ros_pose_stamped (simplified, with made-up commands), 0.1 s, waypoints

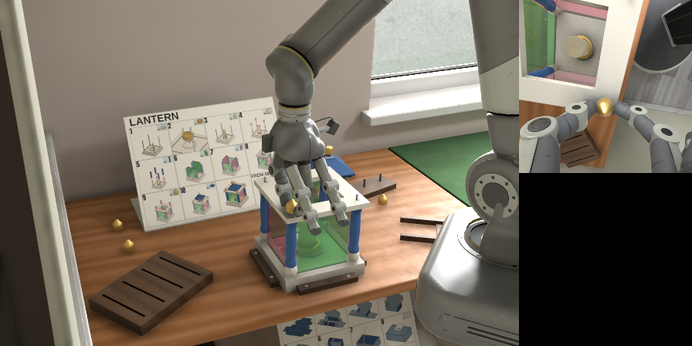R 457 -63 203, 0 0 -100, -83 56 0, 24, tips 0 -25 176, 30 124 157, 0 22 178, -30 125 157. Base. Camera 22 922 793, 41 -80 -44, -89 -45 -1
pose: {position: {x: 0.4571, y: -0.0633, z: 0.2028}, orientation: {x: 0.468, y: -0.884, z: 0.000, w: 0.000}}
gripper: {position: 0.0237}
thumb: {thumb_x: 0.0000, thumb_y: -0.0249, thumb_z: 0.1760}
index: {index_x: 0.0303, index_y: 0.1244, index_z: 0.1568}
middle: {middle_x: 0.0000, middle_y: 0.0221, middle_z: 0.1779}
ring: {ring_x: -0.0303, ring_y: 0.1249, ring_z: 0.1566}
base: {forward: 0.0000, left: 0.0000, turn_left: 0.000}

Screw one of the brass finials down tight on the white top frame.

pose: {position: {x: 0.4569, y: -0.0631, z: 0.2029}, orientation: {x: 0.361, y: -0.933, z: 0.000, w: 0.000}}
gripper: {position: 0.0196}
thumb: {thumb_x: 0.0000, thumb_y: -0.0259, thumb_z: 0.1760}
index: {index_x: 0.0303, index_y: 0.1245, index_z: 0.1567}
middle: {middle_x: 0.0000, middle_y: 0.0171, middle_z: 0.1779}
ring: {ring_x: -0.0303, ring_y: 0.1255, ring_z: 0.1569}
base: {forward: 0.0004, left: 0.0000, turn_left: 0.000}
